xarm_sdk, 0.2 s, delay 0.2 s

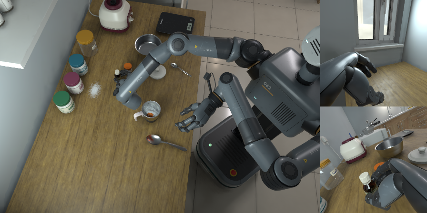R 507 -623 800, 29 -82 -49, -94 -34 0, 25, tips 17 25 123, 25 68 124, 6 66 125, -13 40 61. L 463 -171 1023, 56 -41 -72, -76 -59 -26, 49, tips 17 -14 123, 27 -80 125, 6 -79 124, -13 -40 67. Camera 783 83 1920, -28 -35 -89, -81 58 3
right.set_servo_cartesian([507.0, -622.6, 799.6, 179.6, -60.8, -69.7])
right.set_gripper_position(223)
right.move_thumb(17.2, 25.5, 123.2)
right.move_index(25.5, 68.2, 123.9)
right.move_middle(5.6, 66.2, 124.6)
right.move_ring(-13.3, 40.5, 60.6)
left.set_servo_cartesian([463.4, -170.8, 1023.3, -160.1, -40.2, -65.4])
left.set_gripper_position(436)
left.move_thumb(16.9, -14.0, 123.5)
left.move_index(26.6, -80.0, 124.9)
left.move_middle(5.6, -79.5, 124.1)
left.move_ring(-13.1, -40.4, 66.8)

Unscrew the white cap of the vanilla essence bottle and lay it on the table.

right.set_servo_cartesian([507.9, -615.3, 833.2, 181.7, -61.1, -72.6])
right.set_gripper_position(82)
right.move_thumb(20.3, 57.6, 111.1)
right.move_index(24.6, 54.3, 120.0)
right.move_middle(5.6, 47.1, 116.5)
right.move_ring(-13.3, 41.5, 57.6)
left.set_servo_cartesian([463.1, -170.9, 1022.8, -160.1, -40.2, -65.4])
left.set_gripper_position(438)
left.move_thumb(17.0, -13.7, 123.5)
left.move_index(26.5, -80.2, 124.9)
left.move_middle(5.6, -79.7, 124.2)
left.move_ring(-13.1, -40.9, 66.6)
